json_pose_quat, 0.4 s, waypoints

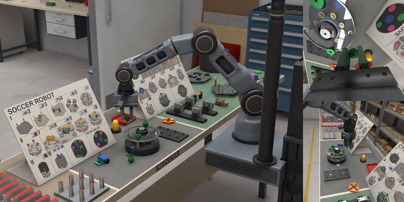R 510 250 124, -1 -1 -100, 83 56 -1, 24. Base. Camera -544 1677 899, 51 -78 -37, -84 -54 -2
{"arm": {"position": [0.510, 0.250, 0.124], "rotation": [0.001, -0.469, -0.883, 0.004], "gripper": 0.024}, "base": [0.000, 0.000, 0.000]}

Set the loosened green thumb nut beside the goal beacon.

{"arm": {"position": [0.523, 0.229, 0.114], "rotation": [0.001, -0.803, -0.596, 0.004], "gripper": 0.018}, "base": [0.000, 0.000, -0.001]}
